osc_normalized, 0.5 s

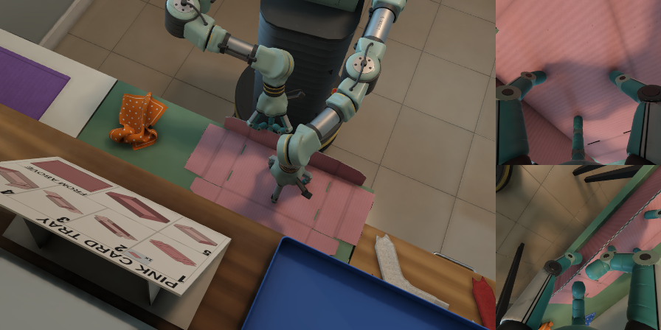R 522 -15 48, 37 10 -93, 92 7 37, 11, tips 0 -1 147, 17 10 108, -16 10 108. L 659 68 17, -1 0 -100, 98 -19 -1, 105, tips 0 60 146, 53 -31 146, -52 -30 147. Base. Camera 1122 55 1191, -38 -8 -92, -28 96 3

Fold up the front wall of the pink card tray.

[0.000, 0.000, 0.000, 0.000, 0.000, 0.000, 0.86, 0.000, 0.006, 0.000, 0.000, 0.000, 0.000, 0.000, 0.000, 0.000, -0.002, 0.000, -0.001, 0.000, 0.000, 0.000, -0.17, 0.000, -0.072, 0.000, -0.060, 0.049, -0.007, 0.060, 0.054, -0.008, 0.000, 0.000, 0.000]
